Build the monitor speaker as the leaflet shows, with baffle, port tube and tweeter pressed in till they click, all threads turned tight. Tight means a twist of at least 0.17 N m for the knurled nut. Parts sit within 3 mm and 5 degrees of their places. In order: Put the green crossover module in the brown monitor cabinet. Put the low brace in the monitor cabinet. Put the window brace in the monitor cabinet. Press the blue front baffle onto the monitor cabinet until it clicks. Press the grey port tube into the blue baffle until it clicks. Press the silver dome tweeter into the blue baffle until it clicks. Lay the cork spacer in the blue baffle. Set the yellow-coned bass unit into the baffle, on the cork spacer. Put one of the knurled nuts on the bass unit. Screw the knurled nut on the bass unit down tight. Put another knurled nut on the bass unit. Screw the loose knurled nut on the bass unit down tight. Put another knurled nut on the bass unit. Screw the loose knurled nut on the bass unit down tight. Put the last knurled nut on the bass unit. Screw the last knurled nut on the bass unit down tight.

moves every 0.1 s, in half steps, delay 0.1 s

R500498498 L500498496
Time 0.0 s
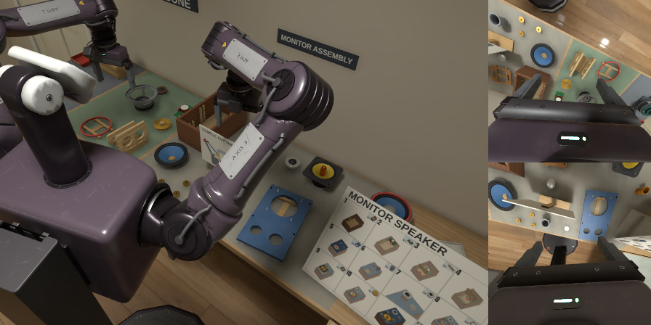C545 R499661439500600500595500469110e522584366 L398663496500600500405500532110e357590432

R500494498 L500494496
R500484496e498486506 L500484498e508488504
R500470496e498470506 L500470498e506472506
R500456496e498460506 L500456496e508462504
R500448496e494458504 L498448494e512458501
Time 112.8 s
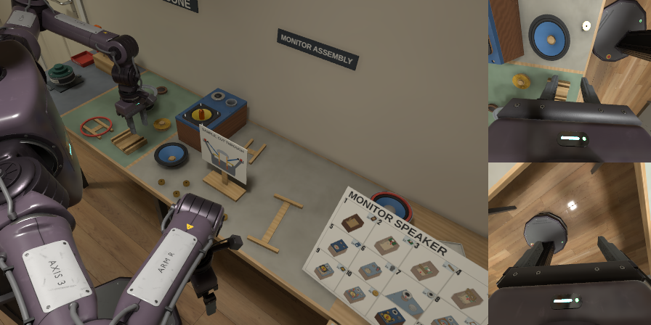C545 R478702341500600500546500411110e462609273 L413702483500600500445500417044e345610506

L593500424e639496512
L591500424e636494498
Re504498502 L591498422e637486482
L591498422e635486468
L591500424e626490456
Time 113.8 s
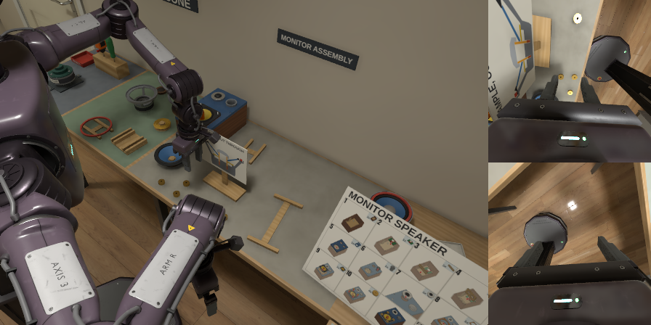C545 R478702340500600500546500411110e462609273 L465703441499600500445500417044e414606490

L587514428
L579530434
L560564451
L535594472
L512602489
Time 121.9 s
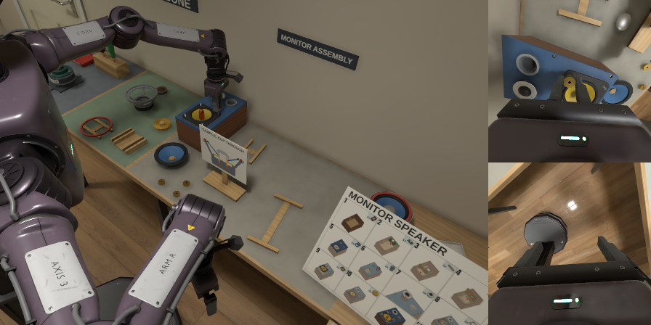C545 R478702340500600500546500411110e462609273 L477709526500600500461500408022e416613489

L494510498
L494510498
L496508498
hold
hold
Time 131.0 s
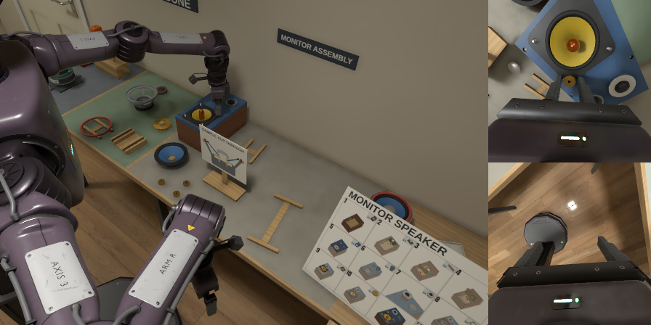C545 R478702340500600500546500411110e462609273 L477712526500600500475500597032e419621485

L494496496500386500481e506502492
L492498496500384500500e506504494
L494498496500402500500e510506490
L494498496500484500500
L494498496500572498500
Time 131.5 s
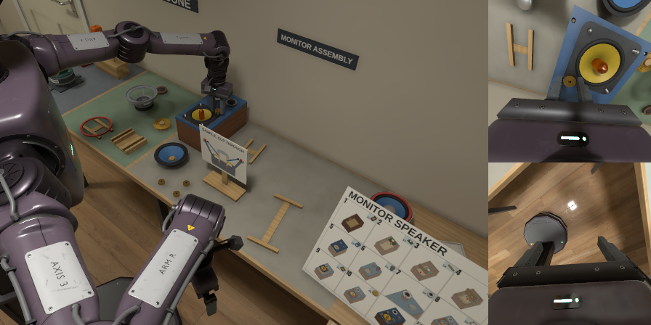C545 R478702340500600500546500411110e462609273 L477712526499600500407500536023e419621485

L494498496500610498500
L494498496500618500500
L494498496500618500500
L494498496500616500500
L494498498500616500500e506498494
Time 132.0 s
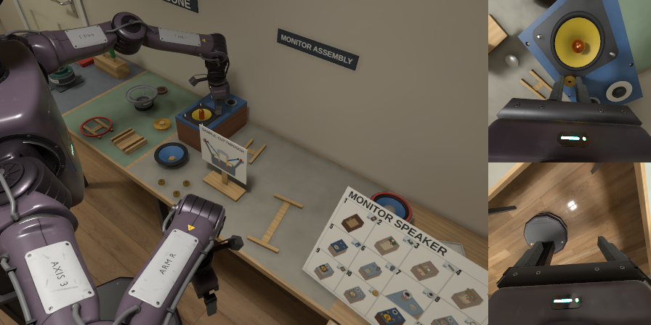C545 R478702340500600500546500411110e462609273 L477712526500600500485500599022e417616488

L492498498500616500500e508508494
L492498498500616500500e508506494
L494498498500616500500e508506492
L494498500500618500500e510506490
L494498500500618500500e508504490
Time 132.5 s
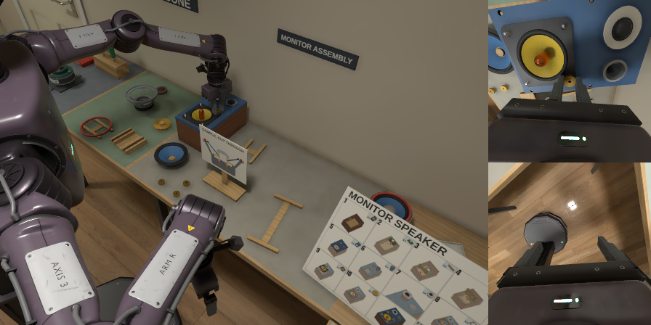C545 R478702340500600500546500411110e462609273 L477713526500600500582500557022e416615488

L494498500500616500500e508508490
L494498500500616500500e508508492
L496498500500618500500e508506492
L496498500500618500500e508506492
L496498500500616498500e504510494
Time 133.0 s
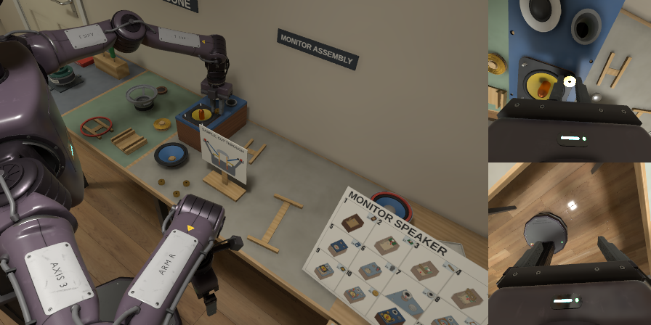C545 R478702340500600500546500411110e462609273 L477713526499600500587500451022e417615488

L496498500500616498500
L496498500500616500500e508500492
L498498500500618500500e510510490
L498498500500618498500e506510494
L498498498500618498500e504506496
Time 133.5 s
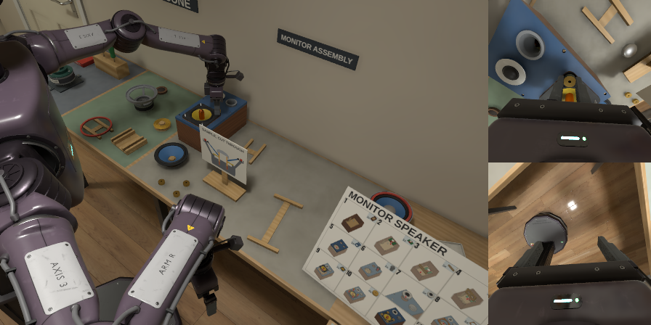C545 R478702340500600500546500411110e462609273 L476713526499600500494500400022e417615488

L498498498500616500500e508504492
L498498498500618500510
L498498496500618498500
L498498496498600500500
L496498496498518500500
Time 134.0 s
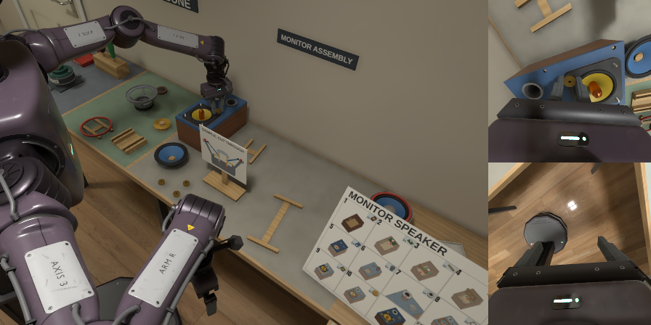C545 R478702341500600500546500411110e462609273 L477713526500600500408500460028e416612489

L496498498500430500500
L494498498500390500500
L494500498500382500500
L494500500500382500500
L494498498500384500500
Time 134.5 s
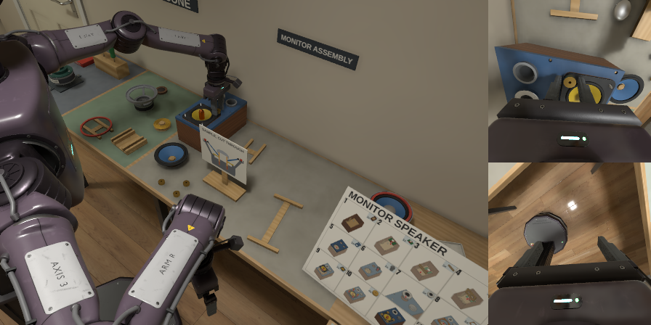C545 R478702340500600500546500411110e462609273 L477713526500600500458500409032e417615488

L496498496500384500500
L496498496500384500500
L494498496500384500500e515518481
L492498496500384500500e506510490
L494498496502384500500e506506494
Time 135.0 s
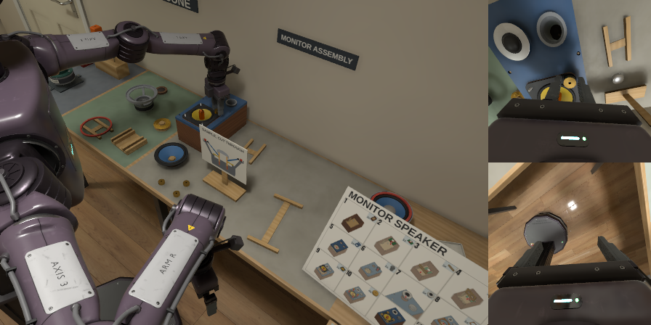C545 R478702340500600500546500411110e462609273 L477713526500600500563500423032e419621485

L492498496500382500500e506504496
L494498496500382500500e506500494
L494498496500384500500e508502494
L494498494500384500500e508504494
L494498496500382500500e508504492
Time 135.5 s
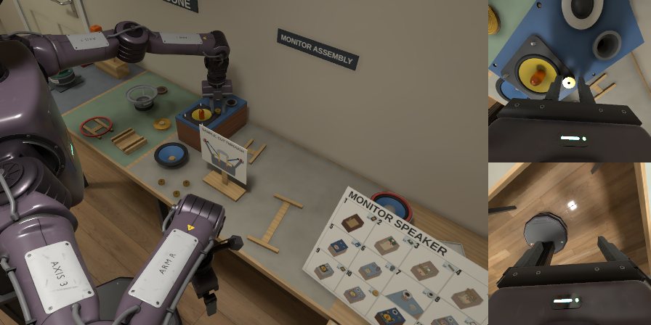C545 R478702340500600500546500411110e462609273 L477713526500600500597500523032e419621485

L494498496500384500500e506502492
L494496496500384500500e506500494
L492496496500382500500e506504494
L492498496500382500500e506506494
L492498496500384500500e506504494
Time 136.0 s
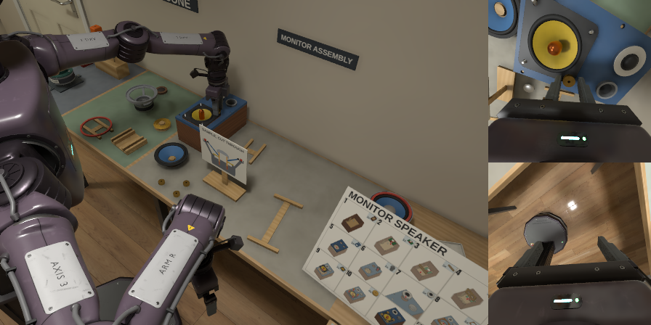C545 R478702340500600500546500411110e462609273 L477713526500600500521500598032e419621485

L494498496500384500500e506502492
L494498496500382500500e506502494
L494498496500382500481e506502494
L494496496500384500500
L494496496500392500500e506504492
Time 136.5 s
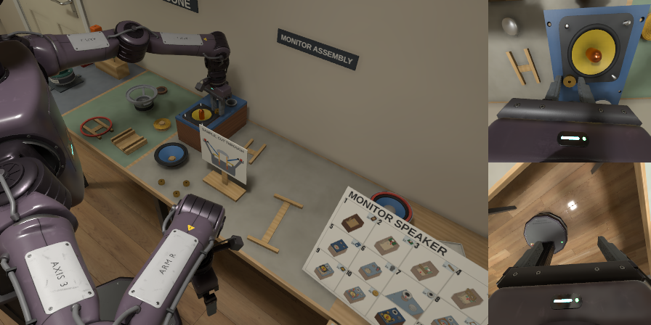C545 R478702340500600500546500411110e462609273 L477713526500600500421500562032e419620485

L492500496500432500500
hold
hold
hold
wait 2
L494498496500546498500
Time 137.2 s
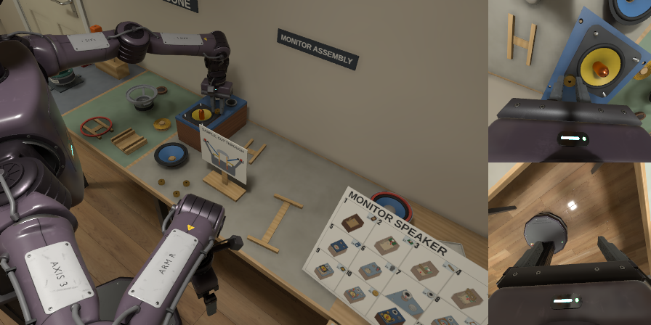C545 R478702340500600500546500411110e462609273 L477713526499600500403500526022e419621484

L496498496500592498500
L494498496500608500500
L494498496500610500500
L494498496500610500500
L494498496500610500500
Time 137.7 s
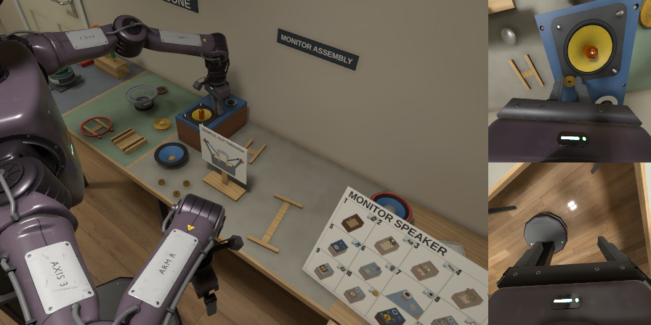C545 R478702340500600500546500411110e462609273 L477713526500600500448500586022e417617487

L492498496500610500500e504498498
L492498498500608500500e506508494
L492498498500608500500e508510492
L492498498500610500500e508510494
L494498500500610500500e510508492
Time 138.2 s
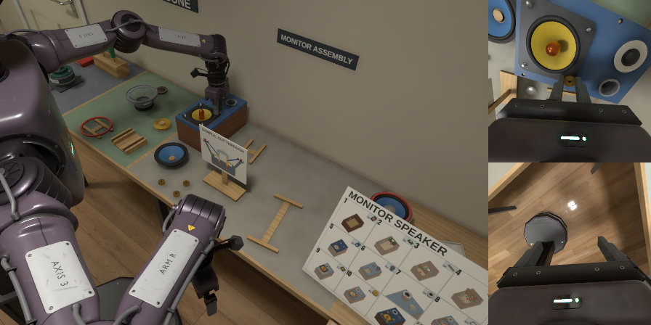C545 R478702340500600500546500411110e462608273 L477713526500600500549500587022e416615488

L494498500500610500500
L494498500500608500500e510506492
L494498500500608500500
L494498502500610500500e510508492
L496498502500610500500e509512488
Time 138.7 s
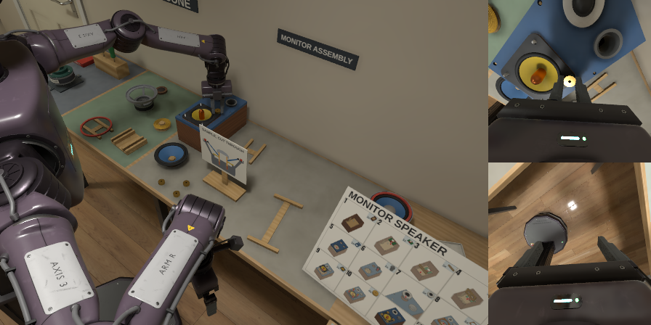C545 R478702340500600500546500411110e462609273 L477713526500600500600500502022e416614488

L496498502500610500500e509510488
L496498502500610500500e510506490
L496498500500610500500e508506492
L498498500500608498500e506506494
L498498500500608498500e506508494
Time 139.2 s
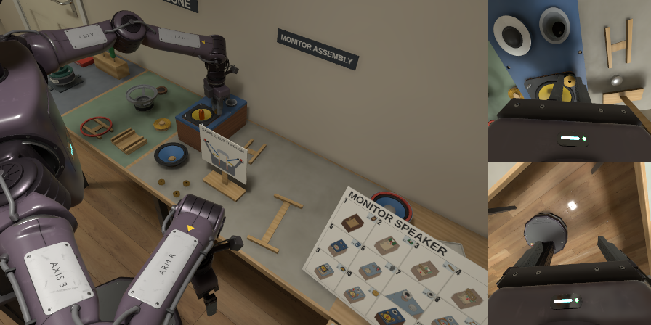C545 R478702340500600500546500411110e462609273 L476713526499600500550500414022e417615488

L498498500500610498500e506506494
L498498498500610498500e504506496
L498498498500610498510
L498498498500610498500e504496498
L498498498500594500500
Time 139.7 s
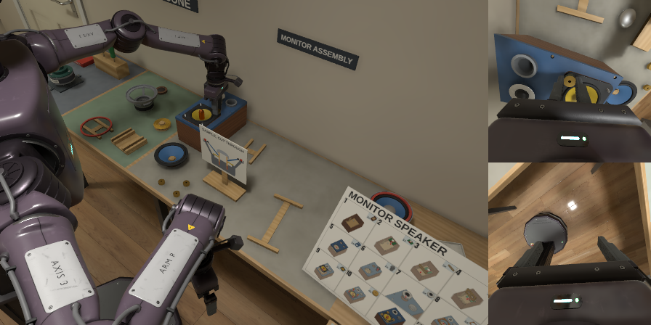C545 R478702341500600500546500411110e462608273 L476713526500600500450500413022e416614488

L498498496500514500500
L498498496500428498500
L494500498500388498500
L494498500500382500500
L494498498500384500500
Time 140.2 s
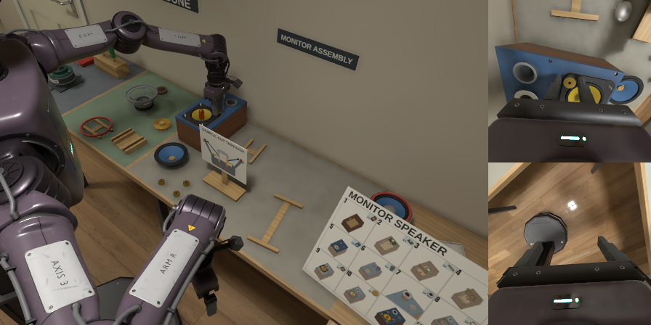C545 R478702340500600500546500411110e462608273 L477713526500600500460500409032e417616488

L494498496500384500500
L492498496500384500500e513522483
L494500494500384500500e508510492
L494498496500384500500e506502494
L494496498500384500500e506502492
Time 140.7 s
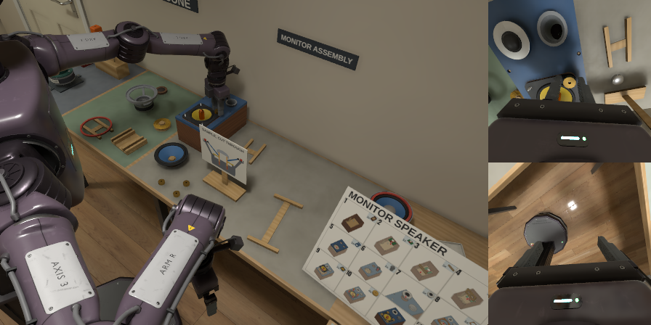C545 R478702340500600500546500411110e462609273 L477713526500600500565500424032e419621485

L494498496500382500500
L494498496502382500500e506504494
L494498496502384500500e498498500
L492498496500384500500e502500496
L492498496500384500500e506504492
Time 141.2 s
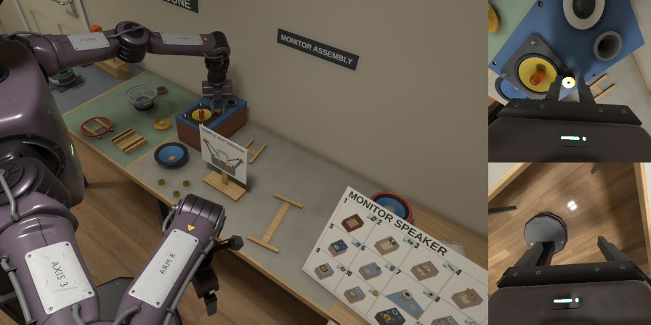C545 R478702340500600500546500411110e462609273 L477713526500600500597500525032e419621485

L494496496500382500500e504502492
L494498496500382500500
L494498496500384500500e504504492
L492498494500382500500
L492496496500382500500e500500498
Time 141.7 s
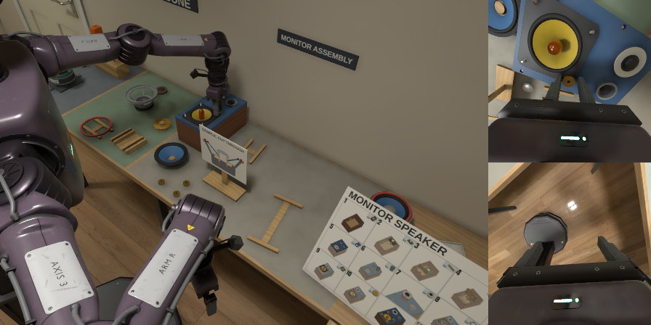C545 R478702340500600500546500411110e462609273 L477713526500600500520500598032e420621484

L492500496500382500500e500498498
L492498496500384500500e500500498
L494498496500384500500e504504492
L494498496500382500481
L494496496502382500500e507510488
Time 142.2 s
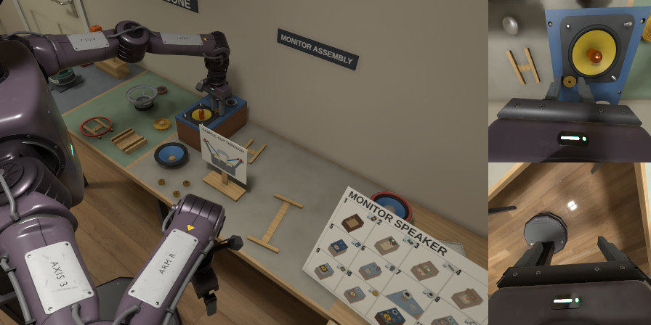C545 R478702340500600500546500411110e462609273 L477713526500600500421500561032e419621485

L492498496502400500500
L492498496500484500500
L494498496500570500500
L496496496500610498500
L494496496498618498500
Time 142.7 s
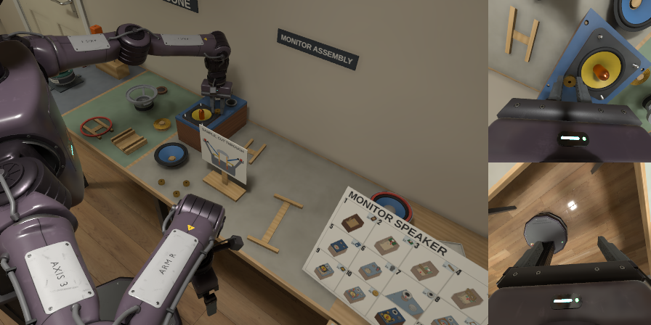C545 R478702340500600500546500411110e462609273 L477713526499600500404499526023e420621484

L494496496500616500500
L494496496500616500500
L494496496500616500500
L492496496500618500500
L492496498500618500500e506502494
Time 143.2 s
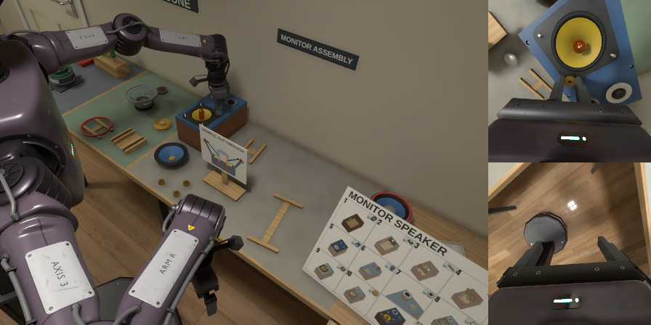C545 R478702340500600500546500411110e462609273 L477713526500600500482500598022e417616488

L492496498500616500500e508510492
L492496498500616500500e508508492
L494496500500616500500e508504490
L494496500500616500500e508506490
L494496500500616500500e508508490
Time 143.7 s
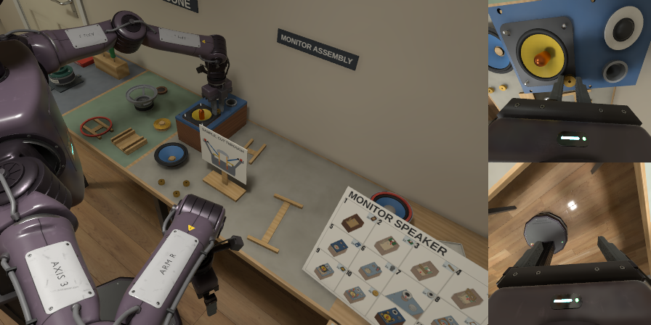C545 R478702340500600500546500411110e462609273 L477713526500600500581500559022e417615488

L494496500500616500500e508506492
L494496502500616500500e508506492
L496496502500618500500e510506490
L496496502500618500500e510504492
L496496502500616498500e506504494
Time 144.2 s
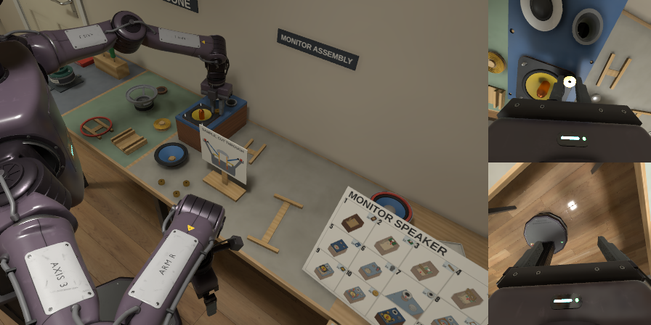C545 R478702340500600500546500411110e462609273 L477713526499600500588500453022e417615488

L498496500500616498500e506508492
L498496500500618498500e506506494
L498496500500618498500e504504494
L498496500500616498500e506502496
L498496498500616498510e504504496
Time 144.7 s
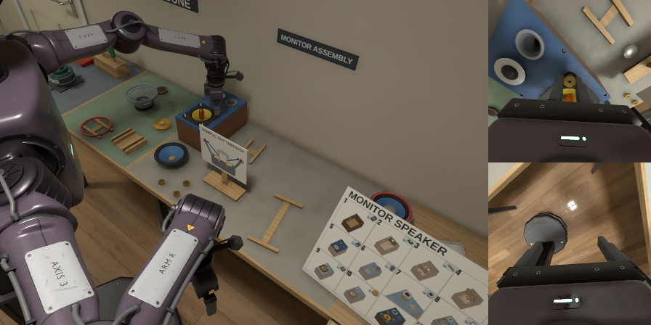C545 R478702340500600500546500411110e462609273 L476713526499600500496500400022e417615488

L498496498500618498500
L498496498500610498500
L496498498500566500500
L496500496500522500500
hold
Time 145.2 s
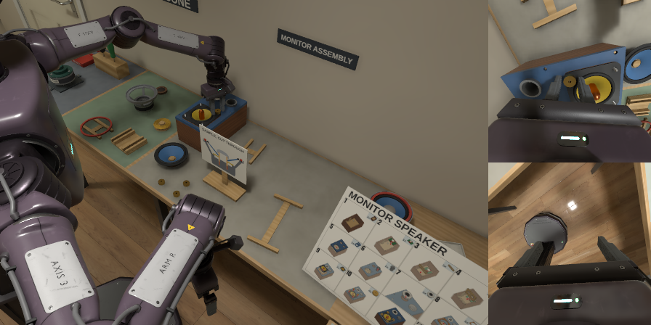C545 R478702340500600500546500411110e462609273 L477713526500600500416500446032e416612488

hold
hold
hold
L494498498
L494498498500492500500
L496498498500454500500
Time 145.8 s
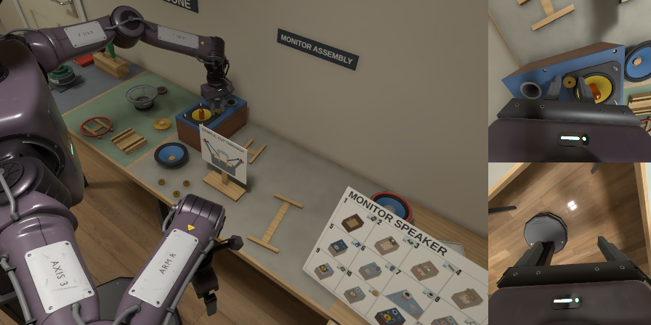C545 R478702340500600500546500411110e462609273 L477713526500600500416500446032e416612489

L496498498500412500500
L496498498500392500500
L496500498500390500500
L496500498500390500500
L494498498500390500500
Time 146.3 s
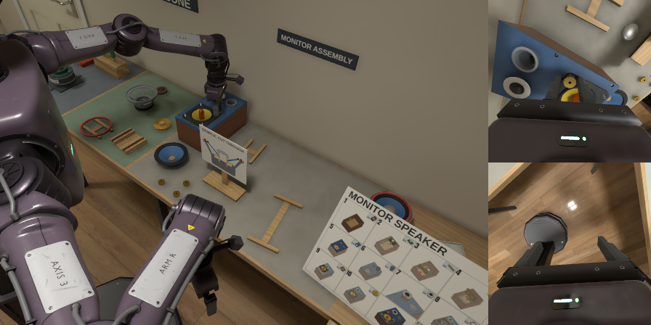C545 R478702340500600500546500411110e462609273 L477713526500600500487500401032e417617487

L494498496500390500500
L494498496500390500500e509512486
L494498496500390500500
L492496498500390500500e502500496
L494498494500390500500e500496502
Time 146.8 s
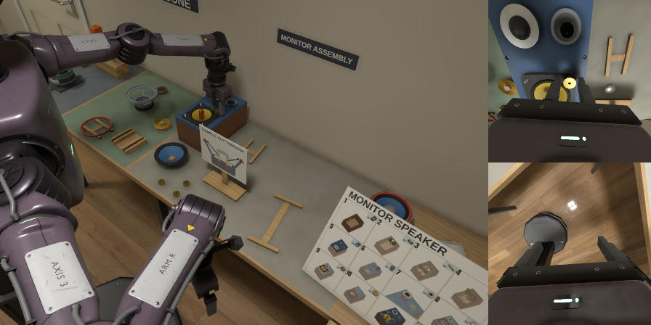C545 R478702340500600500546500411110e462609273 L477713526500600499580500441032e420621483

L492498496502390500500
L494498496502390500500e504506494
L492498496500390500500e504502496
L494496496500390500500e506502492
L494496496500388500500e510504492
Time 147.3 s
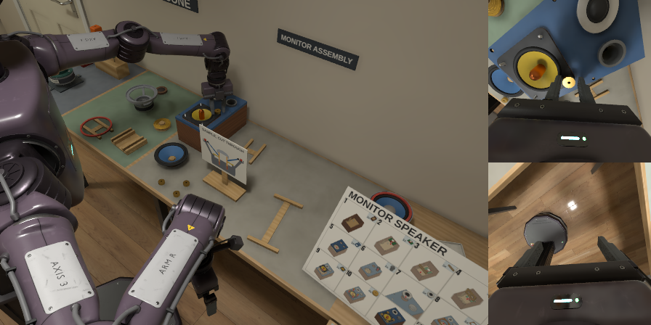C545 R478702340500600500546500411110e462609273 L477713526500600500592500540032e419621485

L494498496500388500500e508502494
L492498496500390500500
L492498496500390500500e504504494
L492500494500390500500e502502498
L492498496500390500500e502504496
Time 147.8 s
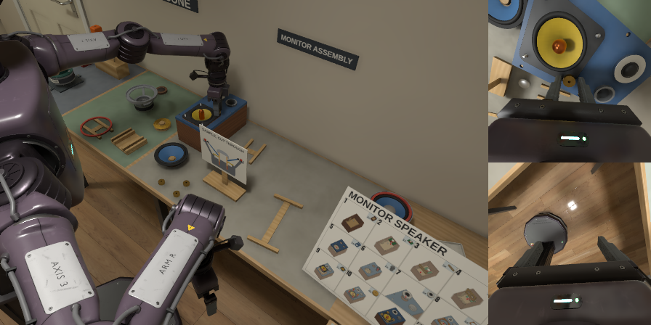C545 R478702340500600500546500411110e462609273 L477713526500600500510500600032e419621484

L494498496500388500500e506504492
L494498498500388500500e506502492
L494496496500390500481
L492496496502390500500e506508494
L492500494500406500500e498500502
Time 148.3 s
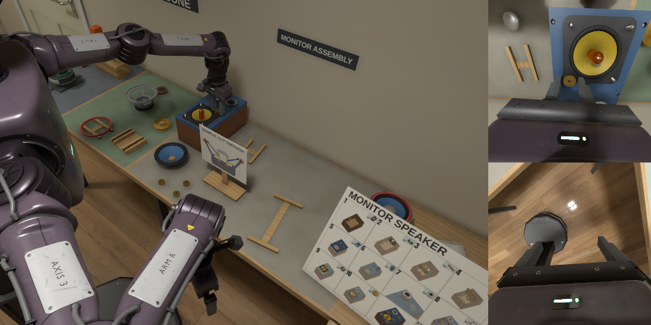C545 R478702340500600500546500411110e462609273 L477713526500600500418500557032e420621483

L494498496500486500500
L494498496500572500500
L494498496500610498500
L494498496500616500500
L494498496500618500500
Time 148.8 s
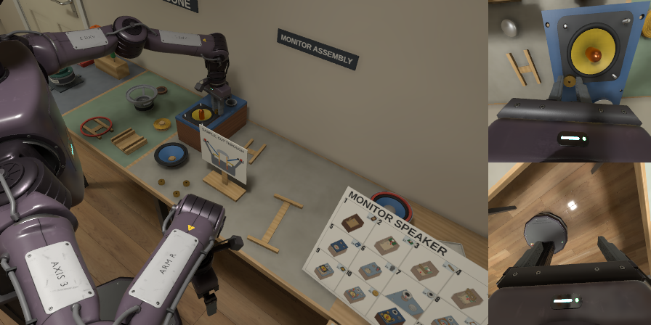C545 R478702340500600500546500411110e462609273 L477713526500600500440500580023e417618487

L494498496500618500500
L494498498500616500500e508502494
L494498498500616500500e510510492
L494498498500616500500e508508492
L494498498500616500500e508506492
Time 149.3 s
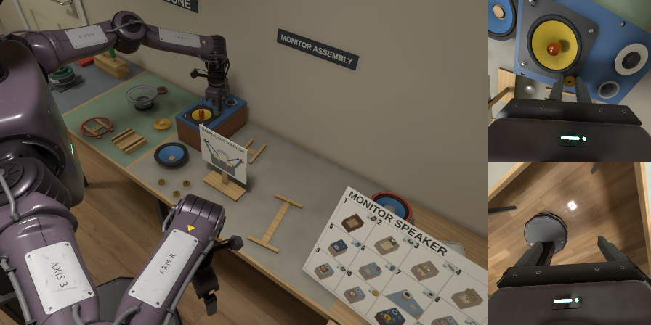C545 R478702340500600500546500411110e462609273 L477713526500600500545500589023e417615488

L494498500500618500500e508508492
L494498500500618500500e508506492
L494498500500616500500e508506492
L494498500500616500500e508504494
L494498500500616500500e508508492
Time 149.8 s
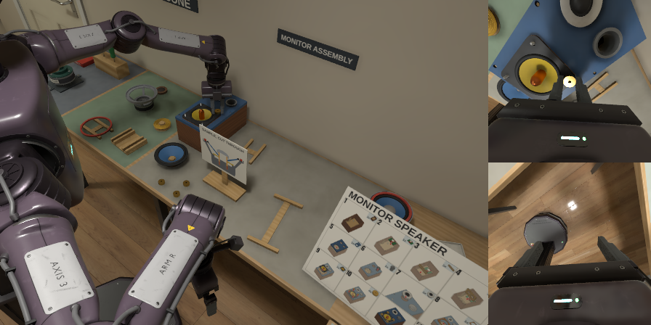C545 R478702340500600500546500411110e462608273 L477713526500600500600500498023e417615488

L496498500500618500500e510510490
L496498500500618500500e508504490
L496498500500616500500e510504492
L496498500500616498500e506508496
L498498500500618498500e506508494
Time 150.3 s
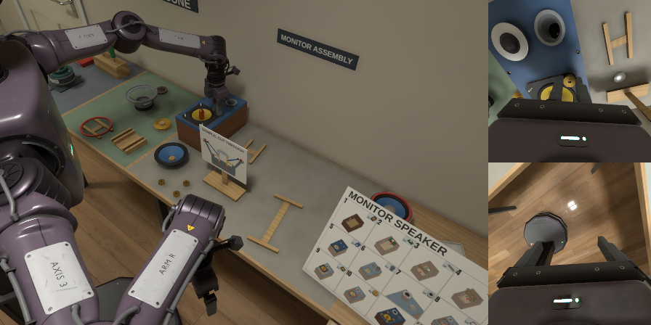C545 R478702340500600500546500411110e462609273 L476713526499600500542500409023e417615488

L498498500500618498500e506504494
L498498498500618498500e506504496
L498498498500618500500e508504492
L498498498500616500510
L498498498500616498509
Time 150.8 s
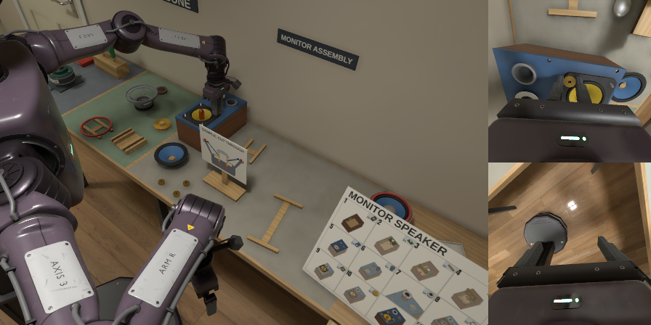C545 R478702340500600500546500411110e462609273 L477713526499600500436500423023e417615488

L498498496500602498500
L496498496500518500500
L496498498500428500500
L496498500500390500500
L494500500500384500500
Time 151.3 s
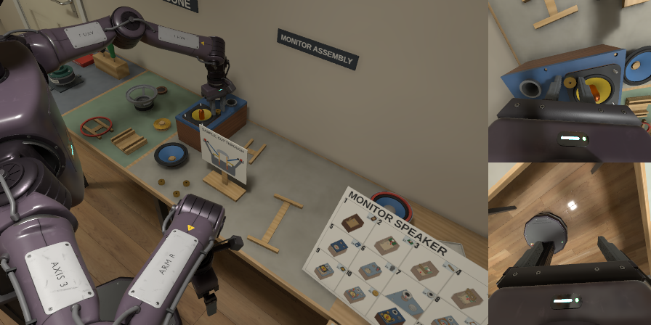C545 R478702340500600500546500411110e462609273 L477713526500600500425500434032e416612488

L494500498500384500500e513536481
L494498496500384500500
L494498496500384500500
L494498496500384500500
L492498496500384500500e511514485
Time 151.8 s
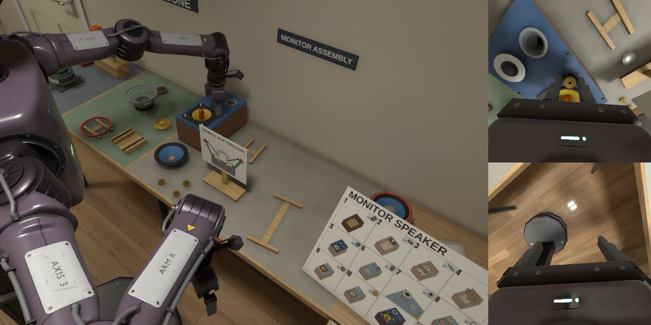C545 R478702340500600500546500411110e462609273 L477713526500600500527500404032e418620485

L494498496500386500500e506502494
L494498498500386500500e504500494
L494498496500384500500
L494496496502384500500e504504494
L492498494500384500500e500500500
